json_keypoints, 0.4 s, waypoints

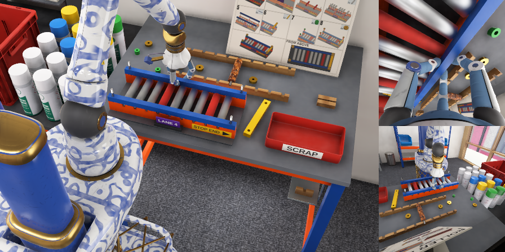R 475 -75 66, 7 1 -100, 99 7 7, 25, tips 0 -10 145, 19 17 148, -19 17 149. Base. Camera -529 -518 1077, 61 25 -75, 36 -93 -1
{"arm": {"points": [466.2, -76.1, 185.7, 452.8, -76.9, 64.4, 497.2, -73.8, 67.7], "thumb": [0.0, -10.0, 145.5], "index": [19.2, 17.0, 148.1], "middle": [-19.3, 16.5, 148.6]}, "base": [0.0, 0.0, 0.000]}

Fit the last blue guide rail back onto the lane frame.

{"arm": {"points": [466.5, -76.2, 185.5, 459.1, -76.4, 64.7, 490.9, -74.2, 67.0], "thumb": [0.0, 8.0, 134.5], "index": [18.2, 14.0, 147.1], "middle": [-18.3, 13.5, 147.6]}}
